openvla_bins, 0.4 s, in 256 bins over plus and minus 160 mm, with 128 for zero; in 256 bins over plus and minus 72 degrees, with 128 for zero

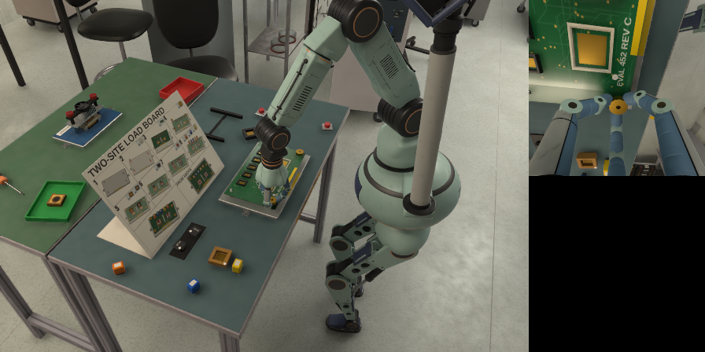R 21 73 1295, 0 73 68, 68 50 -53, 18, tips 0 -16 145, 16 9 146, -15 8 145. Base. Camera 987, 1 -73 -68

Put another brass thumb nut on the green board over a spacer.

129 128 128 128 193 189 7 128 128 128 128 128 128 128 128 128 128 128 128
